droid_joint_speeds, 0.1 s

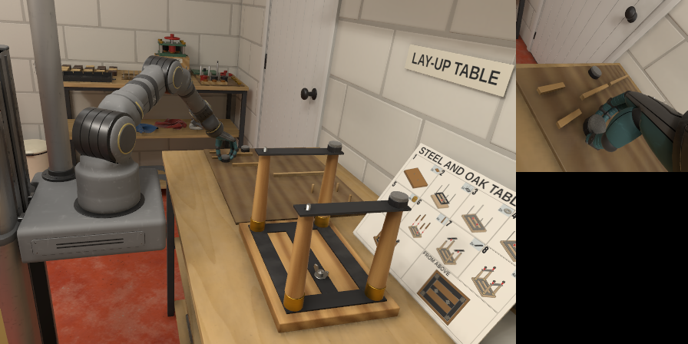R joints -57 63 2 64 -52 34 82, 436 481 29, 2 1 -100, 97 26 2, 29, tips 13 18 104, 20 60 106, 5 59 105. Torso joints 583. Base. Camera 119 -835 571, 30 87 -40, 95 -29 9

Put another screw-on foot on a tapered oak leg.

[0.10, -0.41, 0.14, 0.20, 0.11, 0.13, -0.32, 0.83, 0.000, 0.000, 0.000, 0.000, 0.000, 0.000, 0.000, 0.000, 0.000, 0.000, 0.000, 0.000, 0.00]
